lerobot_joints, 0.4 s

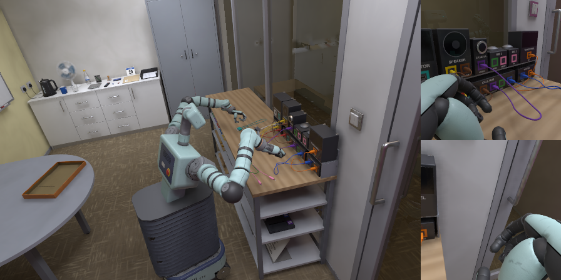R joints 151 122 -96 131 -140 112 -110, 472 -403 242, 46 24 -85, 47 -88 0, 13, tips 14 21 90, 14 57 91, 5 37 62. L joints 132 74 -125 80 -148 -61 -29, 623 175 161, -31 -69 -66, -79 57 -22, 13, tips 15 -21 91, 14 -57 91, 6 -37 63. Torso joints 96. Base. Camera -255 -1294 1013, 34 80 -49, 88 -46 -13
{"right_j1.pos": 151.0, "right_j2.pos": 122.0, "right_j3.pos": -95.9, "right_j4.pos": 131.1, "right_j5.pos": -140.2, "right_j6.pos": 112.1, "right_j7.pos": -109.8, "right_grip.pos": 16, "right_thumb_x.pos": 14.3, "right_thumb_y.pos": 21.3, "right_thumb_z.pos": 90.1, "right_index_x.pos": 14.2, "right_index_y.pos": 57.4, "right_index_z.pos": 91.4, "right_middle_x.pos": 5.4, "right_middle_y.pos": 36.7, "right_middle_z.pos": 62.3, "left_j1.pos": 132.0, "left_j2.pos": 73.8, "left_j3.pos": -125.1, "left_j4.pos": 80.3, "left_j5.pos": -147.8, "left_j6.pos": -60.9, "left_j7.pos": -28.5, "left_grip.pos": 16, "left_thumb_x.pos": 14.6, "left_thumb_y.pos": -21.4, "left_thumb_z.pos": 90.8, "left_index_x.pos": 14.2, "left_index_y.pos": -57.2, "left_index_z.pos": 91.5, "left_middle_x.pos": 5.6, "left_middle_y.pos": -36.8, "left_middle_z.pos": 62.8, "t1.pos": 96.3, "forward.pos": 0.0, "left.pos": 0.0, "turn_left.pos": 0.0}

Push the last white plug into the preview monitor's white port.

{"right_j1.pos": 151.0, "right_j2.pos": 122.0, "right_j3.pos": -95.9, "right_j4.pos": 131.2, "right_j5.pos": -140.1, "right_j6.pos": 112.1, "right_j7.pos": -109.8, "right_grip.pos": 16, "right_thumb_x.pos": 14.0, "right_thumb_y.pos": 21.5, "right_thumb_z.pos": 90.2, "right_index_x.pos": 14.1, "right_index_y.pos": 57.8, "right_index_z.pos": 91.2, "right_middle_x.pos": 5.4, "right_middle_y.pos": 36.8, "right_middle_z.pos": 61.8, "left_j1.pos": 133.4, "left_j2.pos": 60.6, "left_j3.pos": -129.0, "left_j4.pos": 64.1, "left_j5.pos": -150.2, "left_j6.pos": -85.2, "left_j7.pos": -21.1, "left_grip.pos": 17, "left_thumb_x.pos": 14.5, "left_thumb_y.pos": -20.5, "left_thumb_z.pos": 90.7, "left_index_x.pos": 14.1, "left_index_y.pos": -57.1, "left_index_z.pos": 91.5, "left_middle_x.pos": 5.5, "left_middle_y.pos": -36.7, "left_middle_z.pos": 63.2, "t1.pos": 96.6, "forward.pos": 0.2, "left.pos": 0.0, "turn_left.pos": 0.0}
